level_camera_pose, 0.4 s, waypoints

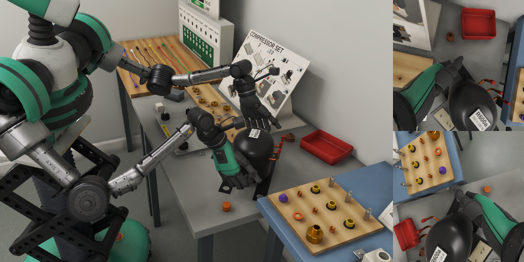R 152 597 743, 68 49 54, 0 74 -67, 0, tips 65 96 80, 24 81 104, 5 83 111, -13 78 106, -31 68 91. L 198 591 876, -2 61 -79, -48 -70 -53, 0, tips 64 -96 80, 23 -80 104, 4 -83 111, -14 -78 105, -31 -69 91. Base. Camera 1485, 0 55 84, 100 1 0
R538649436568549554500574433000t500500500i500500500m500500500r500500500l500500500 L550648469498561421452430447000t500500500i500500500m500500500r500500500l500500500 B500500500

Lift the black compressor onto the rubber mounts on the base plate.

Rt500501500 L550648469499561421452430447000t500499500m500501500r500500501
